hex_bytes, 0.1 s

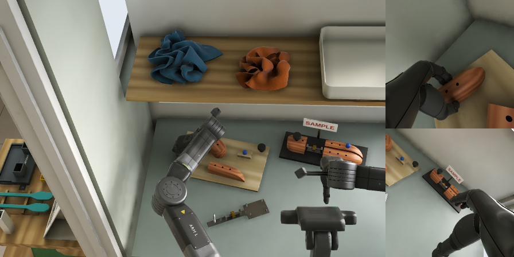R 283 1347 874, 0 100 0, 11 0 99, 96, tips 15 -12 123, 21 106 124, 4 106 125, -13 107 122, -28 104 102. L -143 1550 1152, 0 100 -1, 95 0 -31, 31, tips 15 -24 124, 23 -70 125, 7 -71 125, -9 -40 58, -21 -40 53. Base. Camera 1580, -6 77 63, 100 8 0

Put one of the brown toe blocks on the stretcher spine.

80080080080080080000080080080080080080080080080080080080080080080080780A787800800800D468008008008008008008008008007F57F57E77FA7F47F6800800800
